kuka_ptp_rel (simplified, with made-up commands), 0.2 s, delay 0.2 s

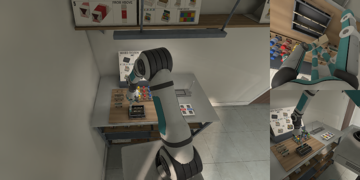R joints -10 43 104 1 33 -42, 575 97 149, 0 1 -100, 62 79 1, 3, tips 0 -7 146, 98 -32 141, 7 8 147, -6 8 148, -99 -32 140. Torso joints 869. Base. Camera 19 175 961, 63 -11 -76, -17 -99 0

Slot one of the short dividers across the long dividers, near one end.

PTP_REL {A1 2.64, A2 -0.86, A3 3.72, A4 0.40, A5 -3.00, A6 -13.79}
GRIP(0.0)
